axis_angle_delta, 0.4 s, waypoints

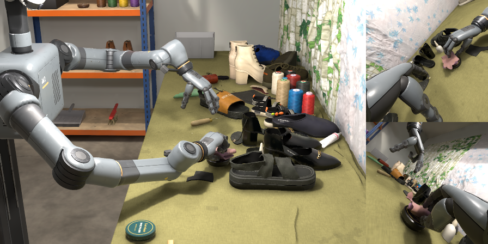R 669 14 786, 39 54 -74, 42 61 67, 21, tips 17 30 123, 25 68 125, 6 67 125, -13 42 64. L 596 204 877, -1 0 -100, -94 34 1, 96, tips 17 13 122, 29 -106 123, 6 -107 125, -13 -40 66. Camera 657 -1593 1538, -6 93 -37, 100 6 -2

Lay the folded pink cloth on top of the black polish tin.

right position: -0.2 -0.2 0.0; rotation: 0.26 0.20 -0.95 0.7; gripper: 2.8; thumb: 0.0 -0.7 0.0; index: 0.0 0.1 -0.1; middle: 0.0 0.3 0.0; ring: 0.0 -0.1 0.3
left position: 0.0 0.0 0.0; rotation: -0.73 0.00 -0.69 0.3; thumb: 0.0 0.0 0.0; index: 0.0 0.1 0.0; middle: 0.0 0.0 0.0; ring: 0.0 0.0 0.0
